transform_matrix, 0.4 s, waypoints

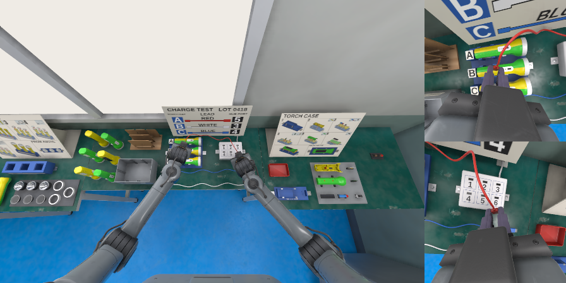R 468 -146 910, 50 -4 -87, 30 -93 22, 15. L 515 158 926, 50 6 -86, -28 -93 -22, 11. Base. Head 0 69. Camera 216 0 1787, 36 0 -93, 0 -100 0
right matrix: 0.813 0.302 0.497 0.468 0.372 -0.927 -0.045 -0.146 0.448 0.221 -0.866 0.910; gripper: 0.015
left matrix: 0.821 -0.276 0.500 0.515 -0.351 -0.934 0.060 0.158 0.450 -0.225 -0.864 0.926; gripper: 0.011
base: 0.000 0.000 0.000
head: 0.002 1.201

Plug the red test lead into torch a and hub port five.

right matrix: 0.764 0.115 0.634 0.490 0.148 -0.989 0.001 -0.124 0.628 0.093 -0.773 0.906; gripper: 0.000
left matrix: 0.768 -0.088 0.635 0.548 -0.128 -0.992 0.018 0.138 0.628 -0.095 -0.773 0.923; gripper: 0.000
head: 0.005 1.201
